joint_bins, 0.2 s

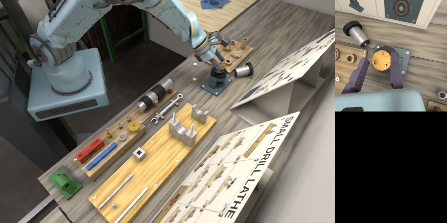R joints 48 47 48 114 78 -53 131, 618 -191 109, 56 -41 -72, -60 -80 -1, 45. Torso joints 493. Base. Camera 254 -739 636, 17 60 -78, 95 -30 -2

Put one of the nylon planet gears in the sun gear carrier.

133 123 134 133 133 131 121 159 128 128 128 128
